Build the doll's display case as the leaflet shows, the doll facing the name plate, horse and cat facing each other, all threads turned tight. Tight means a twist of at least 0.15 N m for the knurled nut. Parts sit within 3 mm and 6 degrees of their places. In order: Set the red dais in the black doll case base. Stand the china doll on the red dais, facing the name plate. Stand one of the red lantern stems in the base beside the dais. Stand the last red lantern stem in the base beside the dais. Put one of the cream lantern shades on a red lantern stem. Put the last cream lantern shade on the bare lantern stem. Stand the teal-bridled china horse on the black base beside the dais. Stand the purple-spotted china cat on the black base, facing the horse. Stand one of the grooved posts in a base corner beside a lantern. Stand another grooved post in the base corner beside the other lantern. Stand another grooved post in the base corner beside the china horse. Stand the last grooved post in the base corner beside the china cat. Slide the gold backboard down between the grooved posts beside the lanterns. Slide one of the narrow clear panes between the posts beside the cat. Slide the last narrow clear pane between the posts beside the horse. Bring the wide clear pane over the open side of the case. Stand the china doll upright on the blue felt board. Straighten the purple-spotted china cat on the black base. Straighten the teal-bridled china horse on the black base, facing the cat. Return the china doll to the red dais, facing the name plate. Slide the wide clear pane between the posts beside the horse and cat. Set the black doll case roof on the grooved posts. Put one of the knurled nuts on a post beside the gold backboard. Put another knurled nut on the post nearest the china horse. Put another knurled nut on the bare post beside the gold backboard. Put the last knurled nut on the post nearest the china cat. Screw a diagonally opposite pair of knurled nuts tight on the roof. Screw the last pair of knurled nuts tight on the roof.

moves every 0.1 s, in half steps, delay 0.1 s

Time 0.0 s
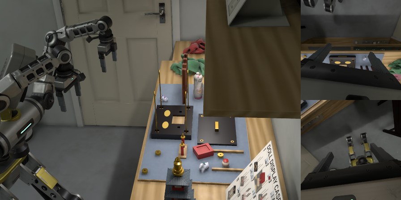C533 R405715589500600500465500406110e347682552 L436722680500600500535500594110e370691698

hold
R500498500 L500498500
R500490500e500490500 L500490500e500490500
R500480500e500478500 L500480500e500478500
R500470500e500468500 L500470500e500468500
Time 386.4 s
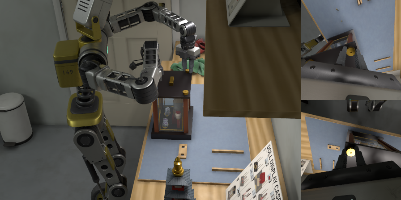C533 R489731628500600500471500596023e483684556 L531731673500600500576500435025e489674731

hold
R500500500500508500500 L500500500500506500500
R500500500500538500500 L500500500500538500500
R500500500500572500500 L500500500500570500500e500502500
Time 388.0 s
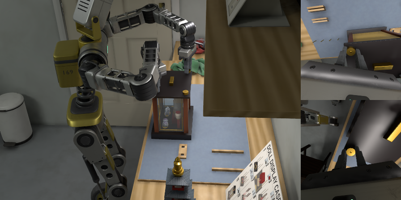C533 R489732628500600500586500551026e482681556 L531731673500600500455500411025e490677732

hold
hold
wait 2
L500472500500498500500
L499444504500496500503
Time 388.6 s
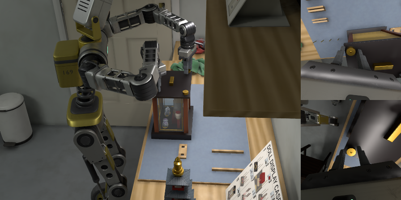C533 R489732628500600500586500551036e482681556 L531731673500600500455500411036e490677732

L496438519500488500500
L495448537500480500506
L491458560500474500500
L488470578500470500506e470478566
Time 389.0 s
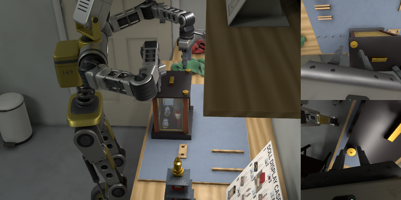C533 R489732628500600500586500551036e482681556 L530718678500600500465500406045e487671738

L485486591500468500500
L484500595500468500505
L484512595500468500500
L485516593500470500504
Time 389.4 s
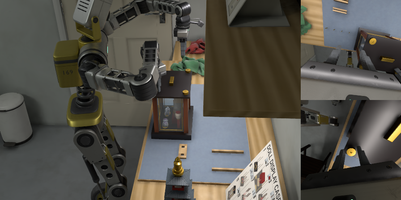C533 R489731628500600500586500551036e482681556 L527715696501600500486500401056e481670751

L485520593500470502500e457510562
L487522590500472502500
L489520576500476500500
L489518560502480500500
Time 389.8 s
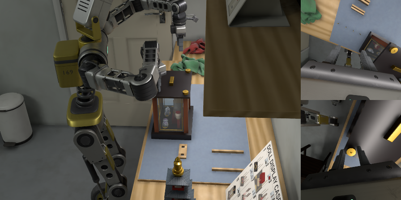C533 R489732628500600500586500551036e482681556 L524720716500600499509499400060e471673765

L494510533
L499504510500496500500
hold
hold
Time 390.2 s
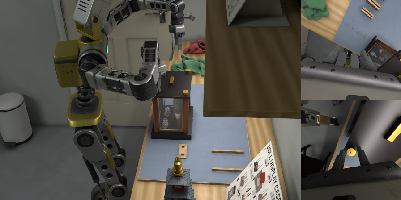C533 R489731628500600500586500551036e482681556 L522722725500600500518500402060e467675770

R501472496 L500498500
R507448491
R517442476
R529448456500500500506
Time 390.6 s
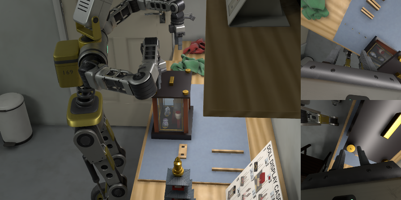C533 R490726627500600500586500551036e481678556 L523722725500600500519500402060e467675770

R541458438
R549470425500500500506
R553484421
R554496419500500500504
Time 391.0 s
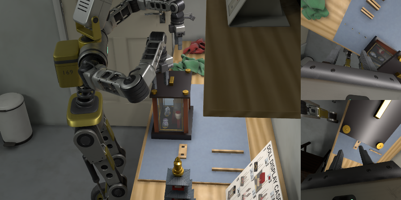C533 R500716612500600501586500551046e471679547 L523722725501600500519500402060e467675770

R556504418
R554510419498502500505e471508479
R554516421
R554518421500500498505
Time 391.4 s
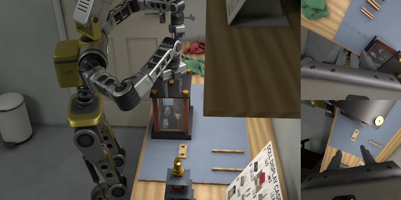C533 R510717596499600501586500551055e466681543 L523722725501600500519500402060e467675770

R553520421
R551520421
R544516432
R533514445
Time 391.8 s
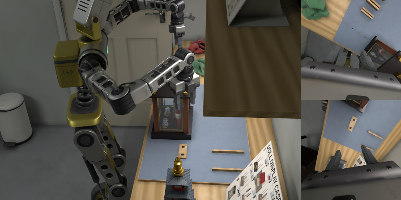C533 R523721576500600501586500551060e463684540 L523722725501600500519500402060e467675770

R518508469
hold
hold
hold
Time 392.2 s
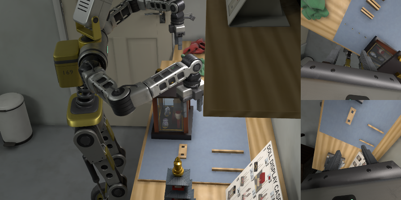C533 R526722571500600501586500551060e463685540 L523722725501600500519500402060e467675770

hold
hold
hold
R500500502
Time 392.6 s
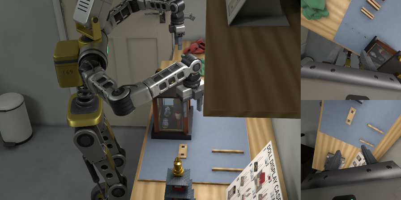C533 R526722571500600500586500551060e463685540 L523722725500600500519500402060e467675770

hold
hold
hold
hold
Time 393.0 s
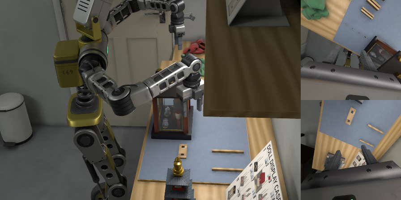C533 R526722571500600500586500551060e463685540 L523722725500600500519500402060e467675770

done
